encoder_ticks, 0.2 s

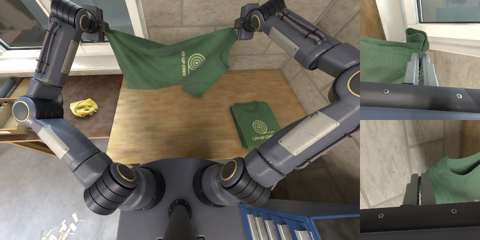R joints 32 30 52 75 -66 39 -61, 690 -292 1263, 83 0 -56, -56 0 -83, 3. L joints 41 61 104 73 -110 74 107, 693 301 1267, 82 1 -57, 56 -19 80, 4. Torso joints 588. Base. Head -2 61. Camera 39 -3 1584, 48 -2 -88, -4 -100 0
2418,2394,2637,2904,1292,2488,1352,3,2511,2739,3233,2873,794,2887,3264,4,588,0,0,2048,2020,2741

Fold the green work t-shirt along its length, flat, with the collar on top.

2403,2411,2636,2863,1287,2486,1334,0,2503,2740,3240,2844,785,2864,3283,0,588,0,0,2048,2019,2741
